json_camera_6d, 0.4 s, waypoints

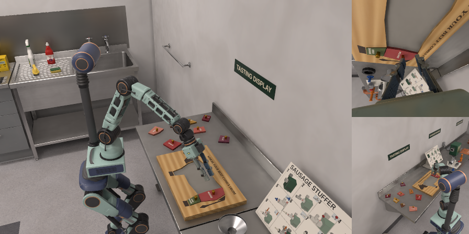R 160 287 1548, 47 87 15, 56 -43 71, 34. Base. Camera 1142, -2 -86 -50
{"arm": {"position": [0.160, 0.287, 1.548], "rotation": [-0.679, 0.253, 0.689, 0.560, -0.427, 0.709], "gripper": 0.034}, "base": [0.000, 0.000, 0.000]}

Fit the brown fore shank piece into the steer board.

{"arm": {"position": [0.120, 0.223, 1.653], "rotation": [-0.835, 0.396, 0.382, 0.151, -0.503, 0.851], "gripper": 0.034}, "base": [0.000, 0.000, 0.000]}
